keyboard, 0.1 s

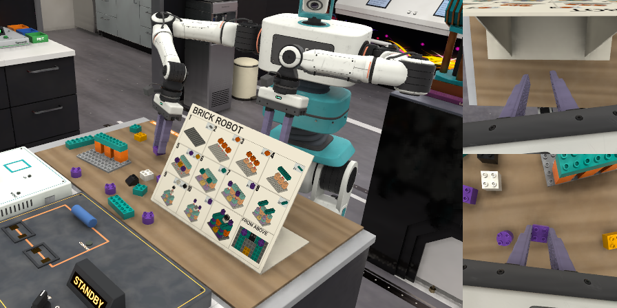R -195 698 1435, -18 98 -11, -51 0 86, 31. L 144 561 1167, -12 98 -17, -81 0 59, 41. Base. Camera 748, 3 44 90, 100 -6 0

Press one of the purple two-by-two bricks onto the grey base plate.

R> a7 r20 s1 e2 x16
